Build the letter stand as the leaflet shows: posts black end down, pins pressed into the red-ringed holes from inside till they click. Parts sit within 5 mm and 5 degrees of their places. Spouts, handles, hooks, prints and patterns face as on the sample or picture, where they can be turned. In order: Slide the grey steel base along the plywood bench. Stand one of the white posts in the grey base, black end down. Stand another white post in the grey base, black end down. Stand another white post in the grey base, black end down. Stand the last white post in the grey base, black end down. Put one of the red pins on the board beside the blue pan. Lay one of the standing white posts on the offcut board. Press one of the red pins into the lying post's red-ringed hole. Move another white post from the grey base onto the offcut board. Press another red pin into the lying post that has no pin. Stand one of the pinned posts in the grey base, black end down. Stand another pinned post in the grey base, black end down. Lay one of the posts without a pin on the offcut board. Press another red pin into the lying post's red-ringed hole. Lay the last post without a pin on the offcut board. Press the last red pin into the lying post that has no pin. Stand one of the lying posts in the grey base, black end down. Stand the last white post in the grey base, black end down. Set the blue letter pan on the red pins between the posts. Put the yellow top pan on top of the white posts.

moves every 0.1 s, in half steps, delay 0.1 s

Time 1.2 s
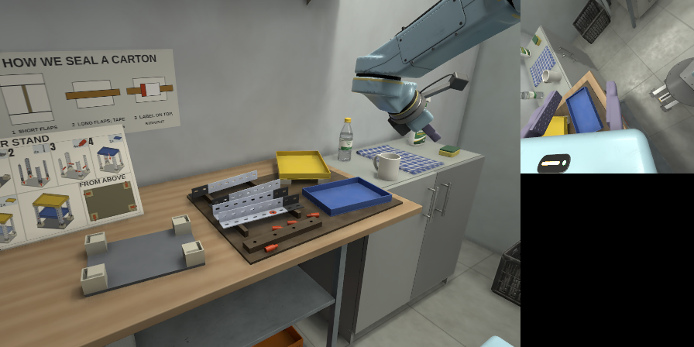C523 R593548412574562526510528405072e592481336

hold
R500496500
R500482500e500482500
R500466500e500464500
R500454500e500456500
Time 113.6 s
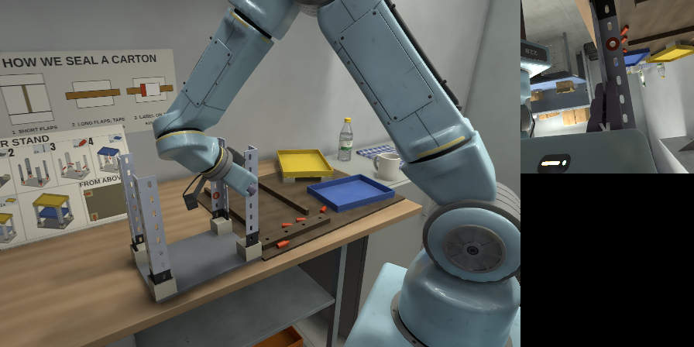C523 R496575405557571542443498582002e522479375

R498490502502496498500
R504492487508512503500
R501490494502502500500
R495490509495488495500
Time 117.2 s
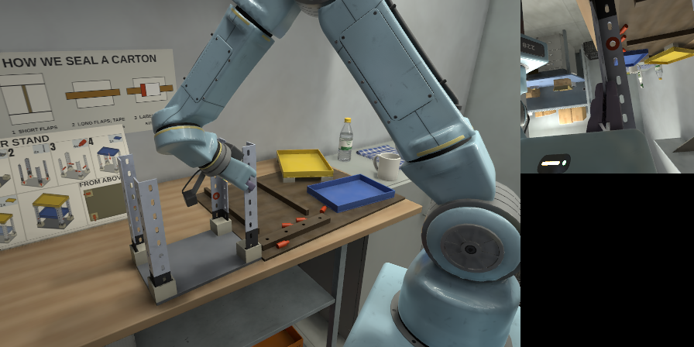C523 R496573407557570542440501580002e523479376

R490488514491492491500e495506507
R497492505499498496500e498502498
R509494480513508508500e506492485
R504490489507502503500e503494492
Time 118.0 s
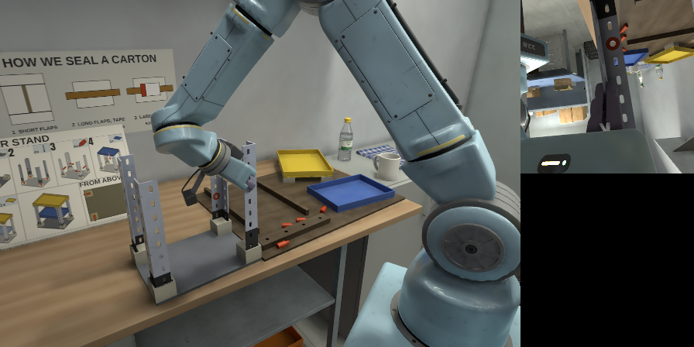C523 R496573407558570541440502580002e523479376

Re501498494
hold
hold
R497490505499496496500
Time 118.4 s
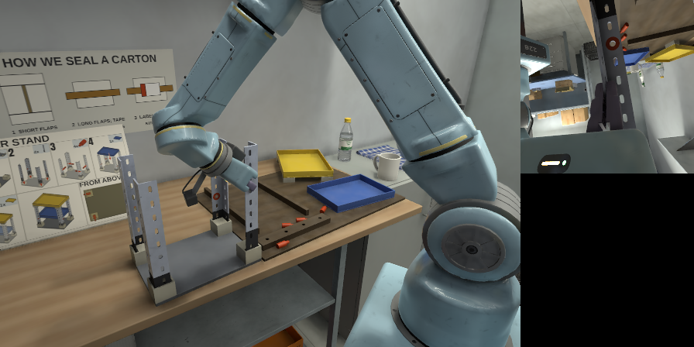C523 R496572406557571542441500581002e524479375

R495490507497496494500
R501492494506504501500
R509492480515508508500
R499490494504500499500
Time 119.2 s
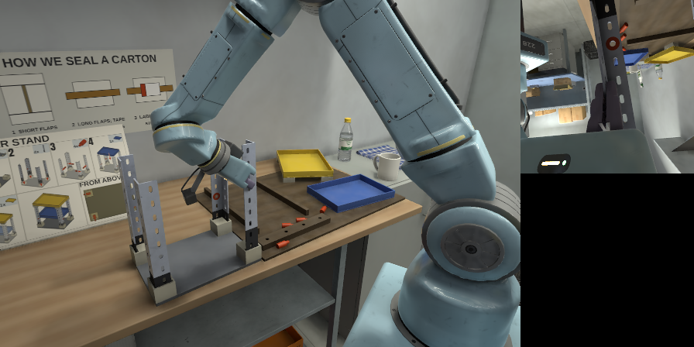C523 R496572406558570541440502580002e523479375

R488490514489490492500
R495490507497498496500
R510492482515508508500
R504492489508502503500
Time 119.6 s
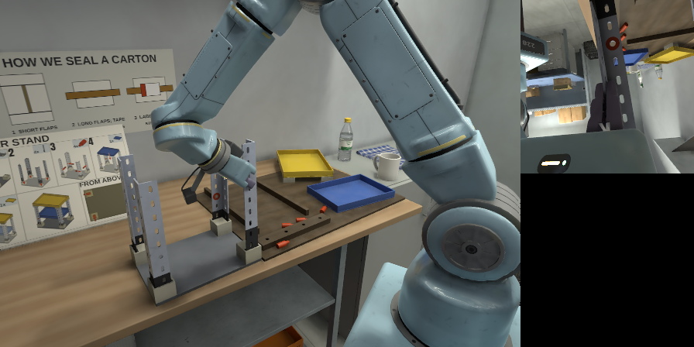C523 R496572407558570541440502580002e523478375

R492490511491492493500
R492490511493496493500
R501492496504502501500
R505496493508502503500
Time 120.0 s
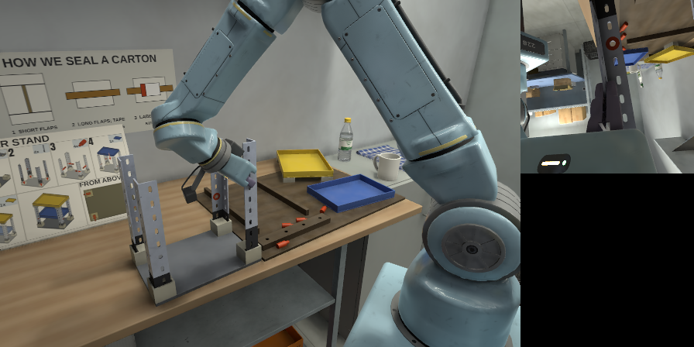C523 R496571406558570542440502580002e524478374

hold
R500498500
hold
R500496500
R500492500
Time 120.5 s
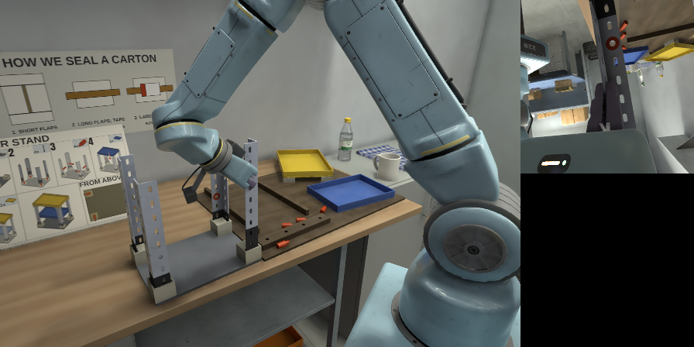C523 R496571406557570543440499580002e524478374

R500486500
R504468497500502500500
R510452497496502501500
R524448500488502504500
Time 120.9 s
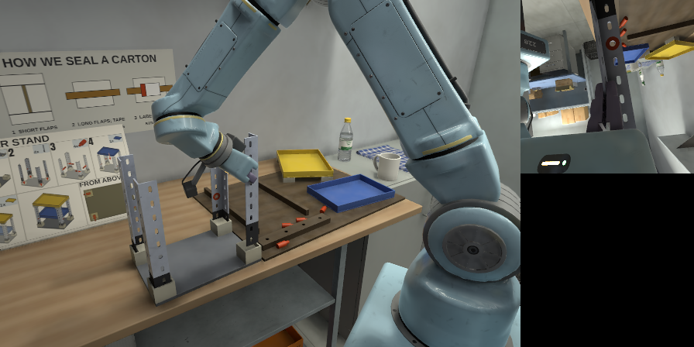C523 R497566405557571542441500581002e526476373

R540452508481502507500
R555462518473502512500
R562474525470502515500
R562490535468500517500
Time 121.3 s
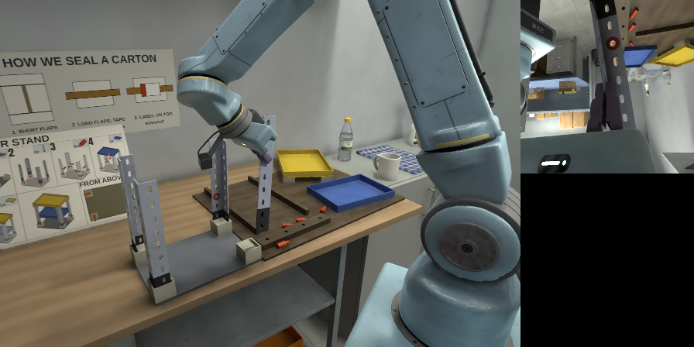C523 R506557408552580528442509581002e539469371

R555502542468500519500
R547514546469500521500
R542518548471498524500
R535522547474498526500
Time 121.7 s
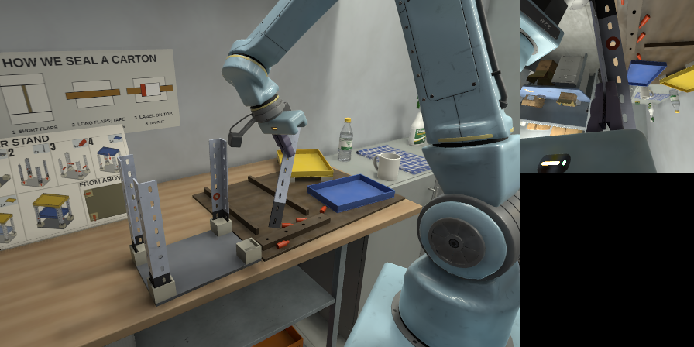C523 R519560418537593506438520576002e552466374

R529526548474498526500
R523530549474498528500
R519532548476498528500
R515532546478500530500e530524564
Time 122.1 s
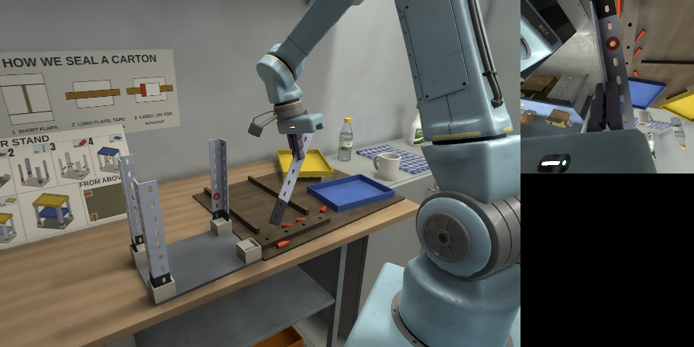C523 R524565428520597489434522572002e556468381

R509536545478500531500e533528570
R507536546478502531500
R502538544480502531500
R499540545483504533500
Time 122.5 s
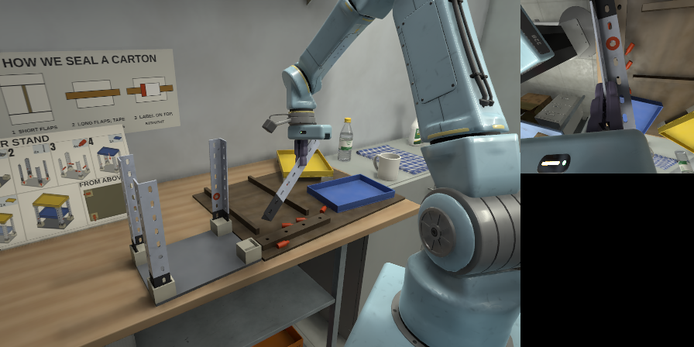C523 R526573438497596473430517569002e562474396

R495544545485508535500
R491546546485510533500
R488548544485512533500
R484552545487516532500
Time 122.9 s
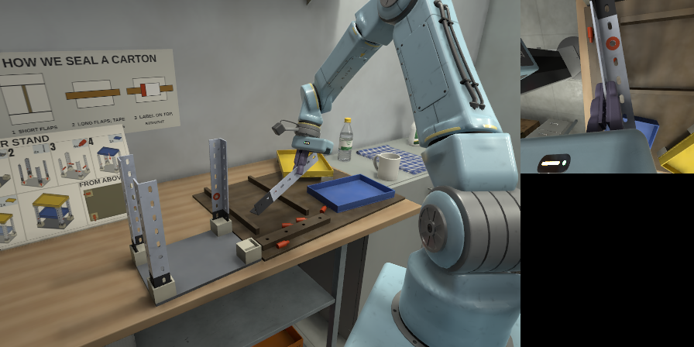C523 R525583448472589463430508571002e569484412

R482554543490518530500
R479558537492518527500
R480562531493518521500
R485560520494512515500
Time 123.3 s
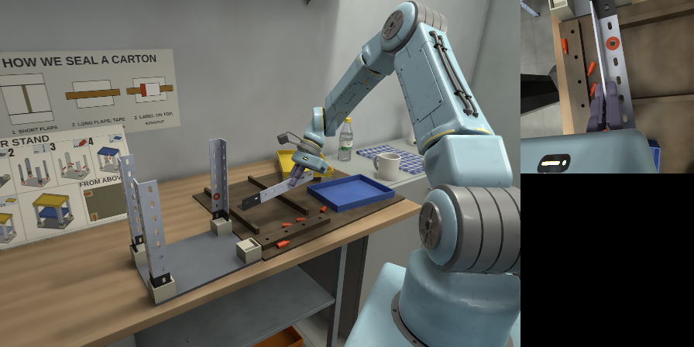C523 R521596457449577462439500580002e577498426

R490554512495508509500
R497538505499504504500
R500522500e510522513
R500508498e509514507
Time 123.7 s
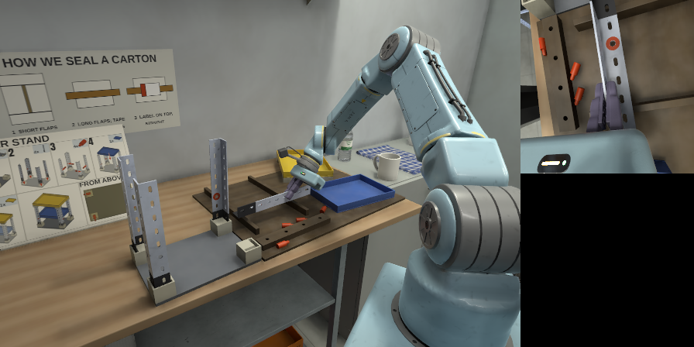C523 R519606459443574463444498583002e580509433

R500502500e503506504
Re498502502
R500498500498500500500
hold
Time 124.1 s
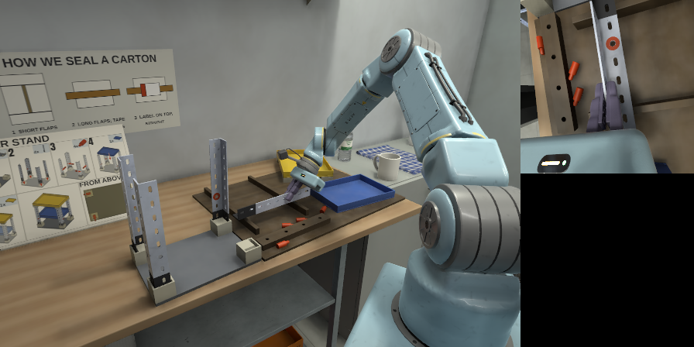C523 R519607459443574463444498583002e581510434

hold
R500498498500500502500
hold
R500500500
R500506502498500502500
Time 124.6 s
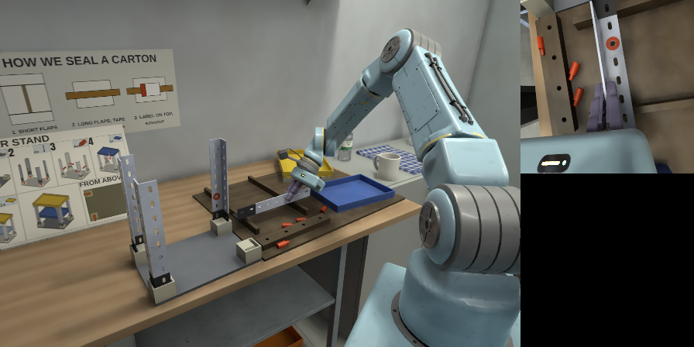C523 R519607459443573463444498583002e581511434

R502512502
R502514500500498502500
R500512500
R500508500500500502500
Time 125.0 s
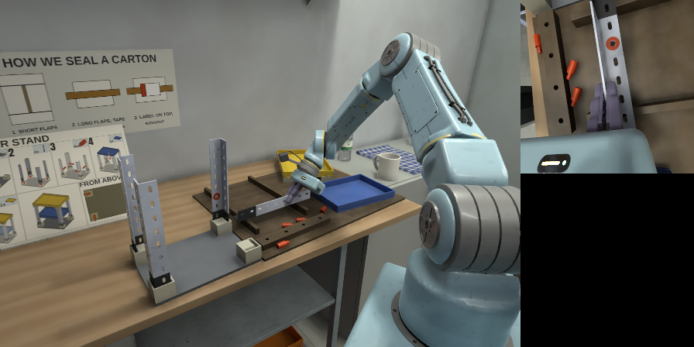C523 R519609459443573462443498582002e581513435

hold
hold
R500502500498500500513
hold
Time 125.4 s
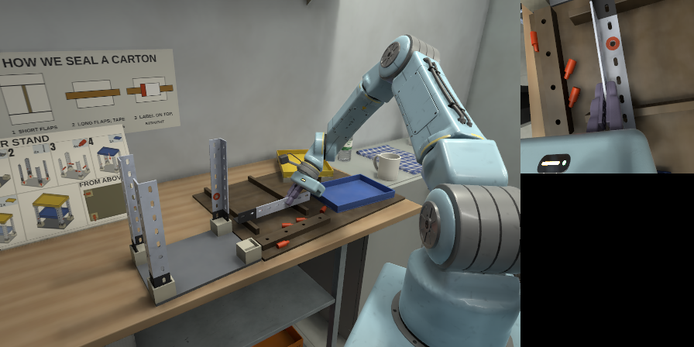C523 R519611459442573462443498582002e581513435

hold
hold
hold
hold
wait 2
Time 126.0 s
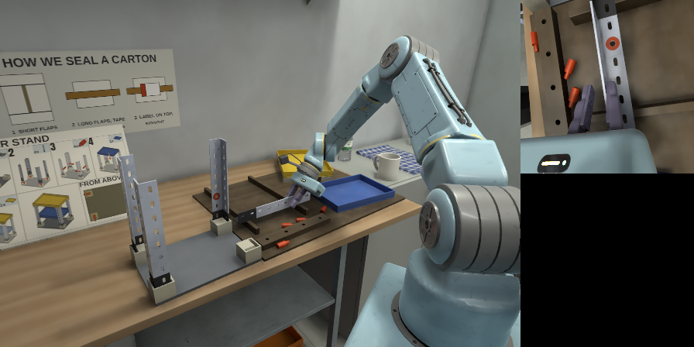C523 R519611459442572462443498582019e581514435

R498496502
R498490502
R499480504502498500500
R499470504504496497500
R502468502508488497500
